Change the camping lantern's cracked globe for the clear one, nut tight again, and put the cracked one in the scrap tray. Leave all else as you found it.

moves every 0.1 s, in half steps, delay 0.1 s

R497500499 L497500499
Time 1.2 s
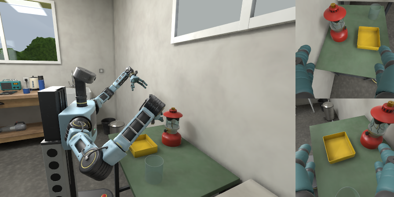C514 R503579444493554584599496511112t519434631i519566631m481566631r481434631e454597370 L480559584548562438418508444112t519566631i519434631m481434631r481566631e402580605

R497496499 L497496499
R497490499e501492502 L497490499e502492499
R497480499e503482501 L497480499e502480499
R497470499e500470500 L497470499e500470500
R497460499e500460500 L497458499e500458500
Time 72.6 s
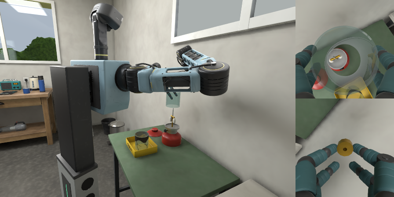C514 R570540467545582535517453587023t518481632i519520631m481516630r481482631e552518375 L544560515558581497496499400095t519556631i519444631m481447632r481553632e441535536

L513526543
L503522516
hold
hold
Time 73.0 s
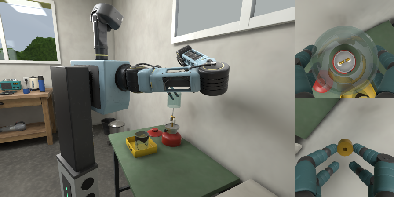C514 R570540467545582535517453587023t518481632i519520631m481516630r481482631e552518375 L547563520559581497496499400095t519556631i519444631m481447632r481553632e441536535

hold
hold
Lt499488502i500519502m500513501r500488501
hold
L495498498
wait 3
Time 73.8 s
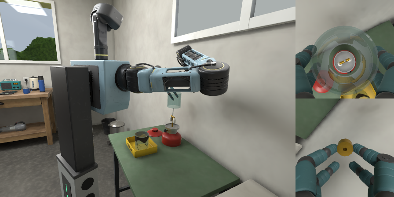C514 R570540467545582535517453587023t518481632i519520631m481516630r481482631e552518375 L547564520559581497496500400095t518555631i519444631m481447632r481553632e440536535

L494506501
L494520501501500502500
L493544499e499526494
L493566499
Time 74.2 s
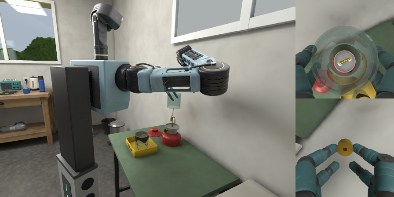C514 R570540467545582535517453587023t518481632i519520631m481516630r481482631e552518375 L546567520558581497496500400095t518555631i519444631m481447632r481553632e440537535

L495590498501500502500
L495606498
L495612498
L495606498
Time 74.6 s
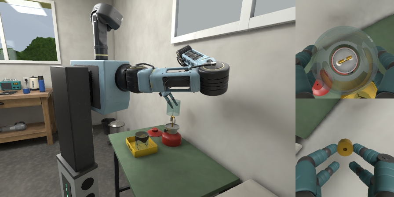C514 R570540467545582535517453587023t518481632i519520631m481516630r481482631e552518375 L546583520557582498496500400095t518555631i519444631m481447632r481553632e439545534

L495588498
L496570500
L496548500
L496534500
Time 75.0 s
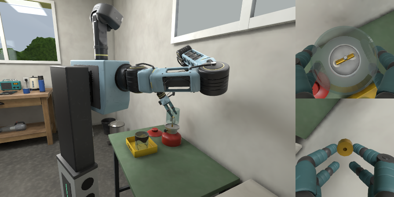C514 R570540467545582535517453587023t518481632i519520631m481516630r481482631e552518375 L546597520557582498496500400095t518555631i519444631m481447632r481553632e438550532

hold
L496508500
hold
hold
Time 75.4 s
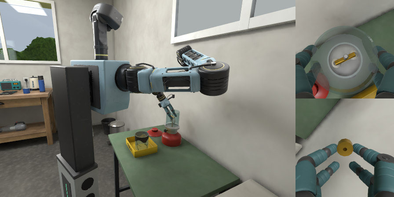C514 R570540467545582535517453587023t518481632i519520631m481516630r481482631e552518375 L546599520557582498496500400095t518555631i519444631m481447632r481553632e438551531

hold
L497500499t501487502i499520502m499512501r499488501
L497506497
L497514497
L497518497
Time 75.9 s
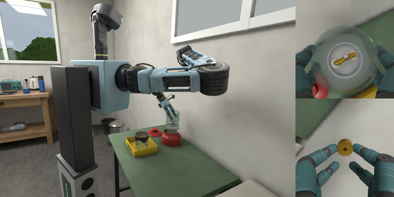C514 R570540467545582535517453587023t518481632i519520631m481516630r481482631e552518375 L546600520557582498496500400095t519555631i519444631m481447632r481553632e438551531

L496520500
L496520500
hold
hold
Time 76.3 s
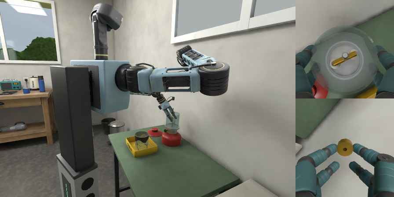C514 R570540467545582535517453587023t518481632i519520631m481516630r481482631e552518375 L546604520557582498496500400095t519555631i519444631m481447632r481553632e438553530

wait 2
L497500499t500494501i500510502m500506501r500494501
L496498500t500499500i500499500m500499500r500499500
L491490500t500502500i500498500m500498500r500502500
L483478501t500504500i500497500m500496500r500504500
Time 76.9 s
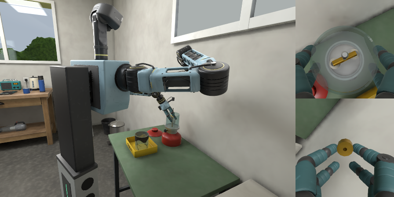C514 R570540467545582535517453587023t518481632i519520631m481516630r481482631e552518375 L546603520557582498496500400100t519557631i519441631m481445632r481555632e438553530

L470452501t500510500i500493500m500491500r500510500
L452432502i500493500m500490499r500510499
L431418503
L415420506500500500500t499495500i500507500m500505499r500495499
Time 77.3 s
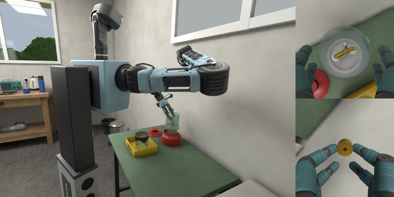C514 R570540467545582535517453587023t518481632i519520631m481516630r481482631e552518375 L538593520558582498496500400112t519566631i519434631m481436631r481564631e432550535

L403454518500496500500t499487500i500512500m500511499r500489499
L401500534500492500500t500487500i500512500m500511500r500489500
L412546553500486500500t500488500i500511500m500511500r500489500
L428576570500482500500t500498500i500501500m500502500r500498500
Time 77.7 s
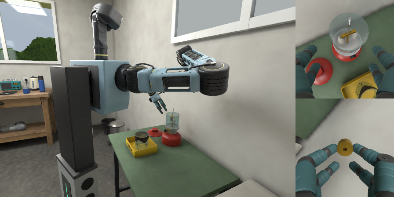C514 R570540467545582535517453587023t518481632i519520631m481516630r481482631e552518375 L525591525558581501500501400089t519552631i519447631m481447631r481552631e418550542

L440592577500478500500t500495501i500507501m500508501r500492501
L447596581499478498500t500495500i500504500m500504500r500496500
L448598580499476498500t500495500m500504500
L448598580499476498500i500503499m500503499r500498499
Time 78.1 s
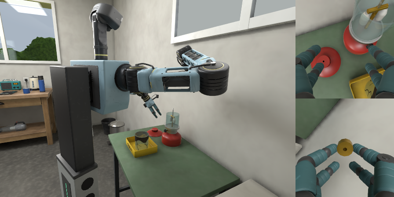C514 R570540467545582535517453587023t518481632i519520631m481516630r481482631e552518375 L515609539558581508514500401078t518546631i519452632m481453631r481547631e408554542

L448598580500476500500t500498500i500502500m500502500r500498500
L452596579502478499500t500493500i500509500m500510500r500490500
L471594568502482499500t500499500i500501500m500501500r500499500
L492590554502486499500t500502500m500499500r500501500
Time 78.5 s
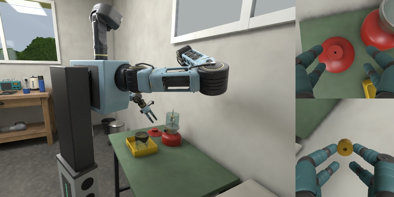C514 R569539467545582535517453587023t518481632i519520631m481516630r481482631e552518375 L509625552557581515525500403070t518543631i519457631m481458631r481542631e403558540

L507572534
L515550519t500502500m500497500
L512526508
hold
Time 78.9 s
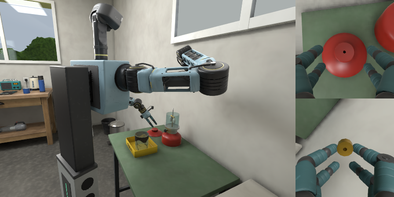C514 R570540467545582535517453587023t518481632i519520631m481516630r481482631e552518375 L511633556557581516528500404074t518546631i519455631m481455631r481545631e408562537

hold
hold
hold
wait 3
L499498498
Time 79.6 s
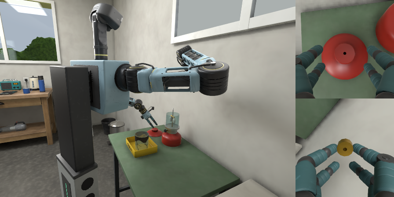C514 R570540467545582535517453587023t518481632i519520631m481516630r481482631e552518375 L511633555557581517528500404074t518546631i519455631m481455631r481545631e408562537

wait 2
L503506501
L510516502
L520532504
L529544507
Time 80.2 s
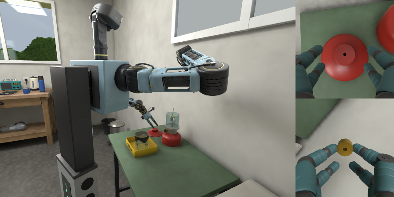C514 R569539467545582535517453587023t518481632i519520631m481516630r481482631e552518375 L513636556557581517528500404074t518546631i519455631m481455631r481545631e411563536

L530546508
L527542507t500495500i500505500m500505500r500495500
L520532506t500489500i500512500m500511500r500489500
L513524505t500489500m500511500r500489500
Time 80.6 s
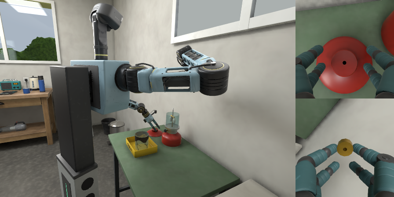C514 R570540467545582535517453587023t518481632i519520631m481516630r481482631e552518375 L518643557557581516528500404061t518539631i519461631m481461631r481539631e419565532

L508512503t500488500i500512500m500511500r500489500
L503506501t500498500i500502500m500502500r500498500
Lt500493499i500511498m500511498r500489498
Lt500489497i500518495m500520495r500481495
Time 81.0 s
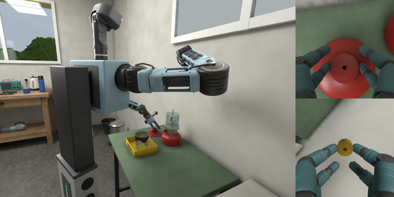C514 R570540467545582535517453587023t518481632i519520631m481516630r481482631e552518375 L519645558557581517528500404043t518530631i519471631m481467631r481533631e422565531

Lt500484496i500524493m500526493r500474493
hold
Lt500506502i500490503m500505500r500496500
Lm500506500r500495500
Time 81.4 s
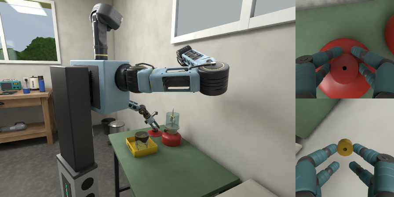C514 R570540467545582535517453587023t518481632i519520631m481516630r481482631e552518375 L519645558557581517528500404022t518522629i519483628m481467631r481532631e422565531

Lm500507500
Lm500508500r500493500
L497492499m500509500r500492500
L497482499m500510499r500491499
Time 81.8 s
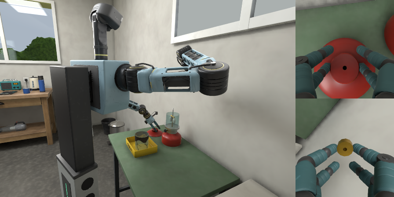C514 R570540467545582535517453587023t518481632i519520631m481516630r481482631e552518375 L519644558557581517528500404039t518528631i519473631m481467632r481533632e422565531

L497460499m500511499r500490499
L497432499m500512498r500489498
L498404495499504498500r500488498
L500384491500508500500m500513497r500487497
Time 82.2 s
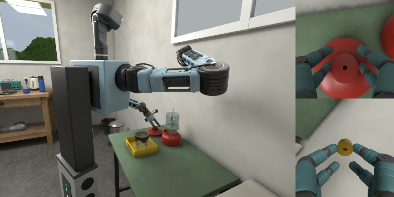C514 R570540467545582535517453587023t518481632i519520631m481516630r481482631e552518375 L519634558557580516527500404039t518528631i519472631m481468632r481533632e418562534

L505370487500514500500m500514497r500486497
L509364485500520500500r500485497
L510362482500522500500m500515497r500484497
L509362481500524500500m500516496
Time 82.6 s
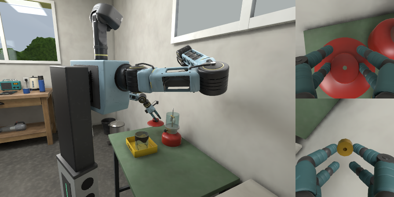C514 R570540467545582535517453587023t518481632i519520631m481516630r481482631e552518375 L520615556558581512519501402039t518528631i519472631m481468632r481533632e414555540

L511360480498524501500m500517496r500483496
L511360480498524501500r500482496
L511360480497524499500m500518496r500481496
L512360477499522498500m500519495
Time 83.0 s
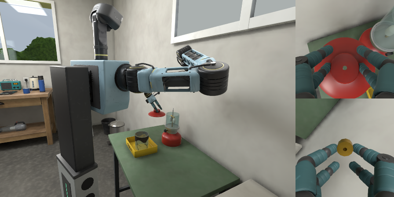C514 R570540467545582535517453587023t518481632i519520631m481516630r481482631e552518375 L522593552559581504506500400039t518528631i519472631m481468632r481532632e413546544

L516368473500520500500r500480495
L519380465500516500500m500520495r500479495
L521402464r500478494
L518430468m500521494r500477494
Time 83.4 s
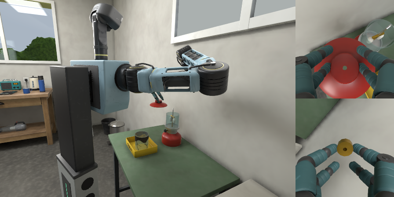C514 R570540467545582535517453587023t518481632i519520631m481516630r481482631e552518375 L526574548559581498497500400039t518528631i519472631m481468632r481532632e417539546

L512456477m500522494
Lm500523494r500476494
hold
Lm500524493r500475493
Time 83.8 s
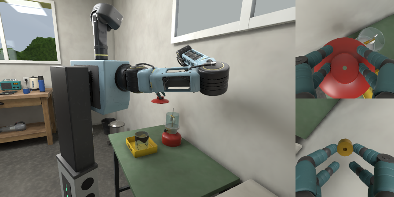C514 R570540467545582535517453587023t518481632i519520631m481516630r481482631e552518375 L527568545559581498496500400039t518528631i519472631m481468631r481532631e419537546

Lm500525493r500474493
hold
L498498496m500526492r500473492
L506498489m500527492r500472492
L518498477
L537496455m500528491r500471491
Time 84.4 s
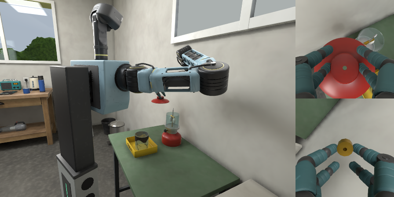C514 R570540467545582535517453587023t518481632i519520631m481516630r481482631e552518375 L528568544559581498496500400039t518528631i519472631m481468631r481532631e420537545

L555494436m500529491r500470491
L567494419
L574494412m500530490r500469490
L574498412r500468490
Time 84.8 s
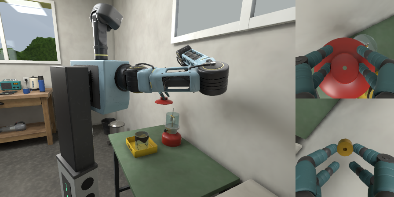C514 R570540467545582535517453587023t518481632i519520631m481516630r481482631e552518375 L537568534559581498496500400039t518528631i519472631m481468631r481532631e431536541

L568504417m500531489
L552520435m500532489r500467489
L532536455
L515552476m500533488r500466488
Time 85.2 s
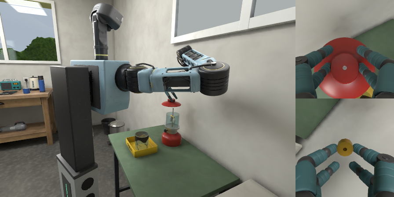C514 R570540467545582535517453587023t518481632i519520631m481516630r481482631e552518375 L549570521559581498496500400039t518528631i519472631m481468631r481532631e441536535

L504558489
L498560496m500534488r500465488
L497556499r500464487
L497548499m500535487
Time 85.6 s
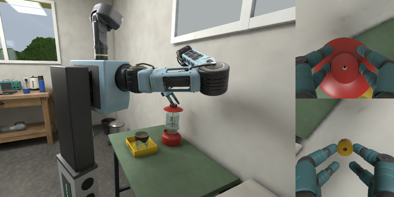C514 R570540467545582535517453587023t518481632i519520631m481516630r481482631e552518375 L550579519559581498496500400039t518528631i519472631m481468631r481532632e442540533

L496540500m500536487r500463486
L496530500
L496524500m500537486
Lr500462485
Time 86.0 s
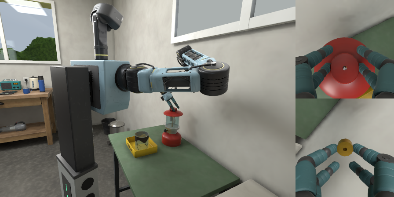C514 R570540467545582535517453587023t518481632i519520631m481516630r481482631e552518375 L550587519559581498496500400039t518528631i519472631m481468631r481532631e442543532

Lm500538485r500461485
hold
Lm500539484r500460484
hold
L496500500m500540484
Lr500459483
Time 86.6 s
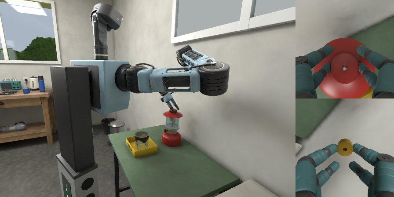C514 R570540467545582535517453587023t518481632i519520631m481516630r481482631e552518375 L550588519559581498496500400039t518528631i519472631m481468631r481531631e442543532

Lm500541483
L494500501
hold
hold
L496500500
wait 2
Lt500513500i500487500m500531489r500470489
Lt500525500i500475500m500518497r500482497
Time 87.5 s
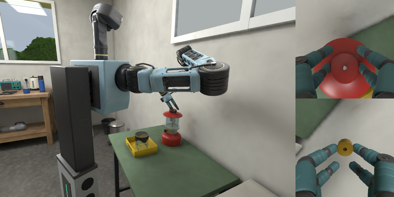C514 R570540467545582535517453587023t518481632i519520631m481516630r481482631e552518375 L550588520559581498496500400044t518530631i519470631m481468631r481532631e441543533

Lm500514498r500486498
Lm500510500r500490500
Li500493500m500507500r500493500
Li500497500m500503501r500497501
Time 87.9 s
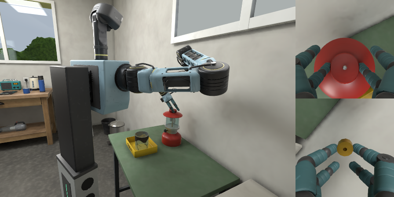C514 R570540467545582535517453587023t518481632i519520631m481516630r481482631e552518375 L550588519559581498496500400088t518552631i519448631m481467632r481533632e441543533

Lm500499501r500501501
R496500502 Lm500495500r500505500
R494504507499500503500 Lm500492500r500508500
R492514517496500506500 Lm500487499r500512499
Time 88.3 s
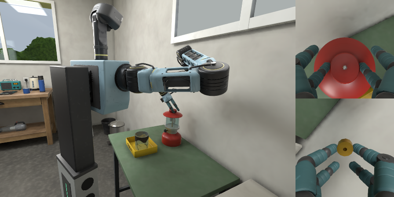C514 R570540467545582535517453587023t518481632i519520631m481516630r481482631e552518375 L550588520559581498496500400089t518553631i519447631m481463633r481537633e441543532

R486530537491500513500 Lm500485499r500514499
R482546558485500520500 L496496500m500488498r500512498
R476564579478500525500 L489488500m500492499r500508499
R473574591476500529500 L481474502m500496499r500505499
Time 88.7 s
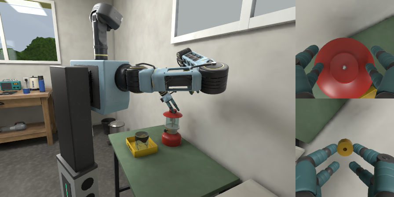C514 R567548477535590527522464591023t518481632i519520631m481516630r481482631e555518386 L549587519559581498496500400089t518553631i519447631m481448631r481551631e441543533

R471580596475500531500 L459452505500498500500e469492525
R470582599475500533500 L433436513500496500500t500506500i500494500m500494500r500507500
R470582599475500533500 L402442522499490503500t500513500i500487500m500486500r500514500
R468582600475500533500 L380460535499484503500t500512500
